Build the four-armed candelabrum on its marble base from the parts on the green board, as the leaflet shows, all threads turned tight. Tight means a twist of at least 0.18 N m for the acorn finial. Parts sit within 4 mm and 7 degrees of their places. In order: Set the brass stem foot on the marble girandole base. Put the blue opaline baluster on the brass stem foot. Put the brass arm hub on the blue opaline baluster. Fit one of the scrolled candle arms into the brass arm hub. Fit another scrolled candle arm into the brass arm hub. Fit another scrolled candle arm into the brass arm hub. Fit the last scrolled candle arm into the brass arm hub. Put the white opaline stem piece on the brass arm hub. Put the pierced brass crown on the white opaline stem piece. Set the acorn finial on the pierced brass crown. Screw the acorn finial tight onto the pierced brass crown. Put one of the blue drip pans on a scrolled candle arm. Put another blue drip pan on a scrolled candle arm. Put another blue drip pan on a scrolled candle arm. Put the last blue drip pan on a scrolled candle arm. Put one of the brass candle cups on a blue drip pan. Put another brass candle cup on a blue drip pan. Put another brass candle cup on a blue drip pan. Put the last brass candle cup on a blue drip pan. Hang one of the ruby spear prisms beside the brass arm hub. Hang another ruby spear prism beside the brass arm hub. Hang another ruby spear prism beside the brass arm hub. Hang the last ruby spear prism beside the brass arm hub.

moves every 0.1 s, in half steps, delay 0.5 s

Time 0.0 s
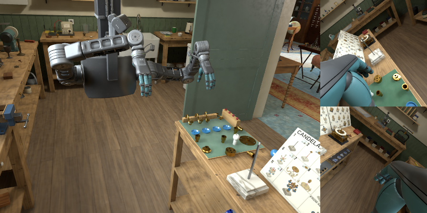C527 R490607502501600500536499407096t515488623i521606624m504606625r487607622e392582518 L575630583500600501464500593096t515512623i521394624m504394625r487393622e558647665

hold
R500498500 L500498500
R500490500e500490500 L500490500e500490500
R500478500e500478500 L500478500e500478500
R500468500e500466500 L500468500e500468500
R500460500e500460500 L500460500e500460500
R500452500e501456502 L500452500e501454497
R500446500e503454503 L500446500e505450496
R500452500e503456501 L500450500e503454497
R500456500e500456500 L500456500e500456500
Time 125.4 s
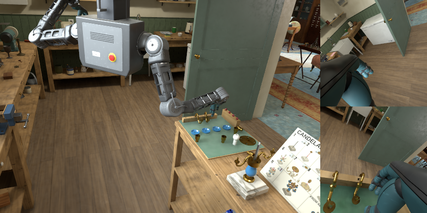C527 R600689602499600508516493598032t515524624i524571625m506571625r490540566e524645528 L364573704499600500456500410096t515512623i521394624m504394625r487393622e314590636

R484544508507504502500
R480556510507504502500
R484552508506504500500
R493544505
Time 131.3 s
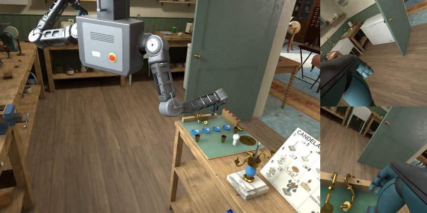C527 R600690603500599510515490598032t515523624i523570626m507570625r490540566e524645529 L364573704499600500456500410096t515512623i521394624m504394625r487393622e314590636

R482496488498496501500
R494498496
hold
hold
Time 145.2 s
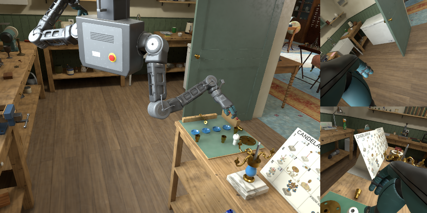C527 R612665554545589505536488407033t515523624i524570625m507570625r490540566e508647526 L364573704499600500456500410096t515512623i521394624m504394625r487393622e314591636

R433578576513474478500e476496494
R427578567513474478500e484494491
R429574555513474478500e498494490
R437564542512476482500e502498493
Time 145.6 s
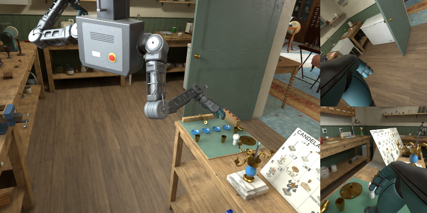C527 R604679574557580518548485414033t515523624i524570625m507570625r490540566e505643518 L363573704499600500456500410096t515512623i521394624m504394625r487393622e314590636

R451548530512482487500e499498498
R470530516508488493500
R488514507
hold
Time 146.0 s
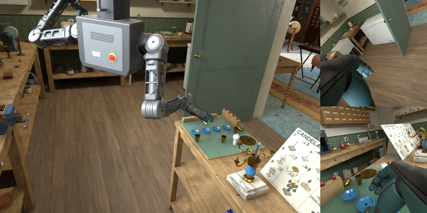C527 R590694589565568535561482423033t515523624i524570625m507570625r490540566e501643516 L364573704499600500456500410096t515512623i521394624m504394625r487393622e314590636

hold
hold
hold
hold
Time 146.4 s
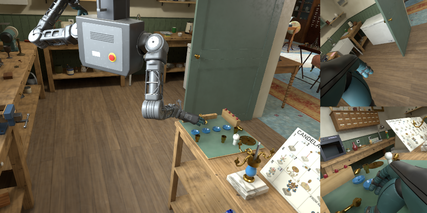C527 R581703596565559547568481429033t515523624i524570625m507570625r490540566e501642516 L363573704499600500456500410096t515512623i521394624m504394625r487393622e314590636

R502498499
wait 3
R518502512499500498500
R536506527
R547510533501500497500
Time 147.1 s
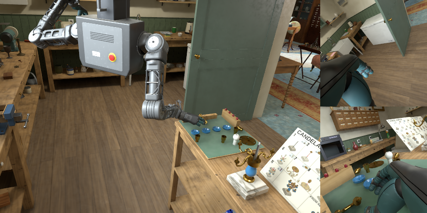C527 R581703596565559547568481429033t515523624i524570625m507570625r490540566e501642516 L364573704499600500456500410096t515512623i521394624m504394625r487393622e314590636

R542514531501500497500
R530520521
R520522514
R508516505
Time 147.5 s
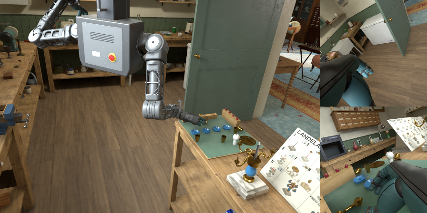C527 R584703597566559547568481429033t515523624i524570625m507570625r490540566e502643517 L363573704499600500456499410096t515512623i521394624m504394625r487393622e314590636

hold
hold
hold
hold
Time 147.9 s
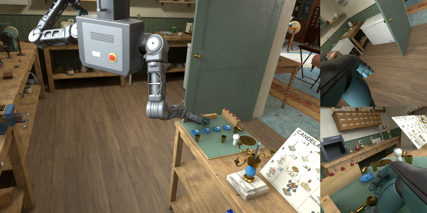C527 R591707603567558547568480429033t515523624i524570625m507570625r490540566e507646524 L364573704499600500456500410096t515512623i521394624m504394625r487393622e314590636

hold
hold
R498502501
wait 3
R503498501t500504500i500495500m499495500
hold
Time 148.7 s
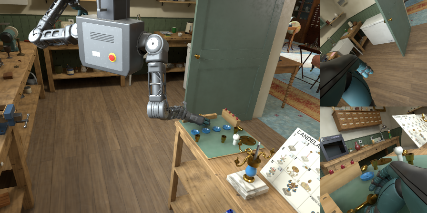C527 R592708603566558547568480429033t515523624i524570625m507570625r490540566e507647526 L364573704499600500456500410096t515512623i521394624m504394625r487393622e314590636

Rt500504500i500495500m500495500
Rt500504500i500495500m500495500
Ri500495500m500495500
Rt500503500i500495500m500495500
Rt500504500i500495500m500501500
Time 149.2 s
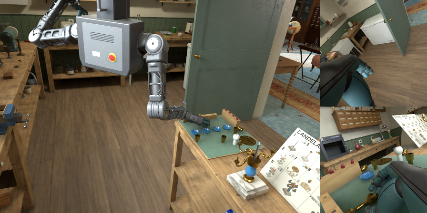C527 R592708603566558547568480429028t515525624i524568625m506568625r490540566e507647526 L364573704499600500456500410096t515512623i521394624m504394625r487393622e314590636

Rt500499500i500495500m500501500
Rt500504499i500498499m500496499
Rt501512497i499495498m500492498r500500498
Rt501512497i499497498r500500497
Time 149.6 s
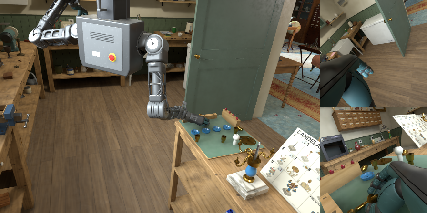C527 R592708603566558547568480429018t515529624i524562625m506562626r490540566e507647526 L364573704499600500456500410096t515512623i521394624m504394625r487393622e314590636

Rt501513496i499496498m500494497
Rt501513496m499493497r500500497
R500500500r500500497
hold
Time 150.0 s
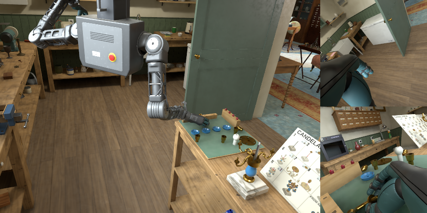C527 R592708603566558547568480429016t515529624i524559625m506562626r490540566e507647526 L364573704499600500456500410096t515512623i521394624m504394625r487393622e314590636

Rr500500497
hold
hold
R500492500r500501498
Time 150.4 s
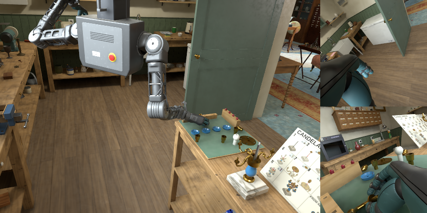C527 R592708603566558547568480429014t515531624i524558625m506561625r490541562e507647526 L364573704499600500456500410096t515512623i521394624m504394625r487393622e314590636

R500484500
R500480500
R500480500m500492496r500501499
R500480500t501513496i499496499m500491496
R500480500t501515495i499495499r500501499e505496490
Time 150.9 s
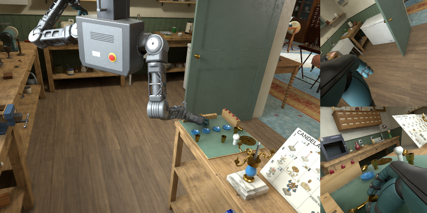C527 R592708603566558547568480429014t515531624i524558625m506561625r490541558e507647526 L364573704499600500456500410096t515512623i521394624m504394625r487393622e314590636

R500480500t501518494i499494498m500490496
R502480499
R500480500
R500482500m500489495
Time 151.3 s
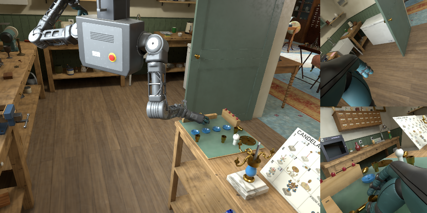C527 R592705603566558547568480429013t515531624i524558624m506561625r490542557e507647525 L364573704499600500456500410096t515512623i521394624m504394625r487393622e314590636

R500488500
hold
hold
hold
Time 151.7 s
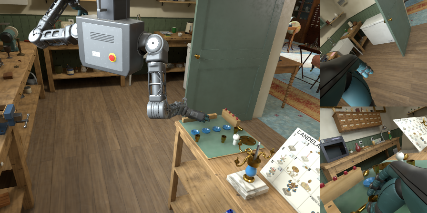C527 R592700603566558547568480429013t515532624i524557624m506561625r490543556e507646523 L364573704499600500456500410096t515512623i521394624m504394625r487393622e314590636

R508490477491504504500
R519478450480510508500
R531466421468514512500
R538462406463516516500t503518494i499496499e514478464
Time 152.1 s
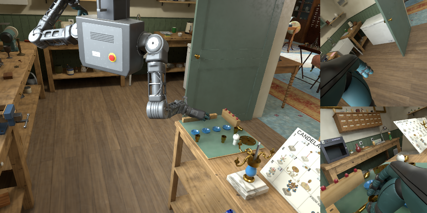C527 R592698603566558547568480429013t514531624i524557624m507561625r490543556e507645522 L364573704499600500456500410096t515512623i521394624m504394625r487393622e314590636

R542458398460516520500e521476462
R544456393461518522500e523476465
R544456393466518522500e524476467
R544456393468516523500e524474469
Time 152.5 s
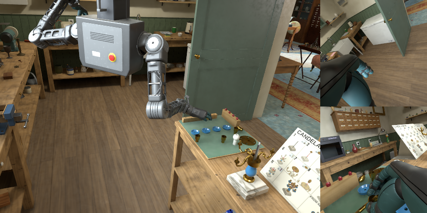C527 R595695596566565538565476428013t514531624i524557624m507561625r490543556e507644520 L364573704499600500456500410096t515512623i521394624m504394625r487393622e314590636

R546458392471516524500e525472471
R545458390475516525500e527470470
R546458392479514523500e527468470
R545458390482514524500e525468471
